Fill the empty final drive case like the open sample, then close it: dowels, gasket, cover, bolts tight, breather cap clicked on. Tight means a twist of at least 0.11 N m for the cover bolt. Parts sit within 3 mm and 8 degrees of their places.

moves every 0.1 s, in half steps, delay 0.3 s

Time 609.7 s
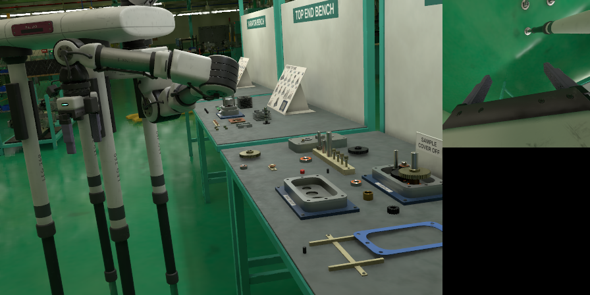C514 R408562531500600500525500597110e495526536

B515495500
B522493500
B518494500
hold
hold
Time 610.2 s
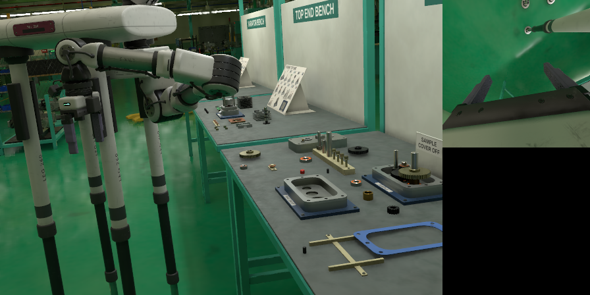C514 R413562528500600500525500597110e500526533

hold
hold
hold
hold
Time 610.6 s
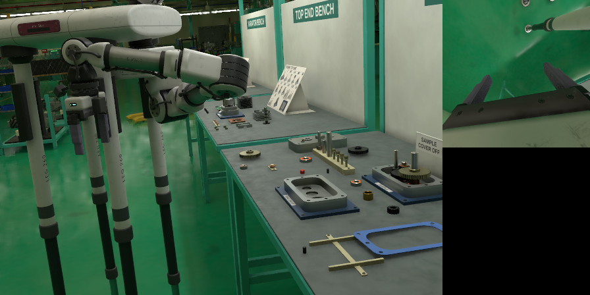C514 R414562527500600500525500597110e501526532

hold
hold
hold
B494503500
